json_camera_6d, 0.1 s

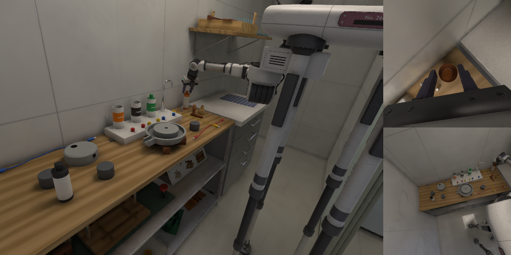R -33 -267 1472, -26 65 71, 91 -9 41, 46. Base. Camera 1325, 10 -90 -43
{"arm": {"position": [-0.033, -0.267, 1.472], "rotation": [-0.336, -0.751, 0.569, 0.906, -0.092, 0.413], "gripper": 0.046}, "base": [0.000, 0.000, 0.000]}

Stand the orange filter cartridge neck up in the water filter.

{"arm": {"position": [-0.033, -0.266, 1.472], "rotation": [-0.336, -0.751, 0.569, 0.906, -0.092, 0.414], "gripper": 0.006}, "base": [0.000, 0.000, 0.000]}
